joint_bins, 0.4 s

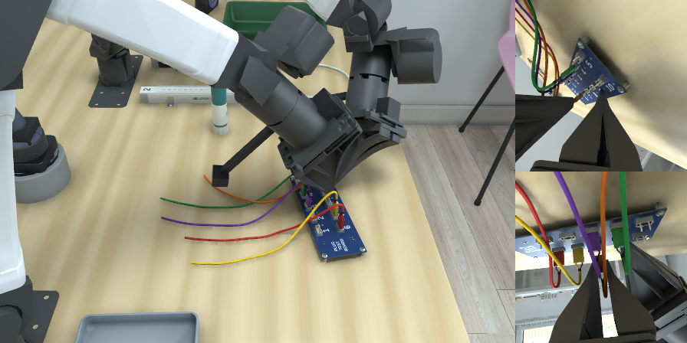R joints 39 14 114 13 109 20, 423 -58 47, 67 13 -73, -21 98 -2, 12. L joints 27 49 67 48 43 -18, 439 -18 21, -16 -74 -66, 73 36 -58, 0. Camera 329 -578 514, 1 76 -65, 100 0 1

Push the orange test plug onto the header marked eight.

128 134 128 126 128 128 28 128 128 128 128 128 128 0
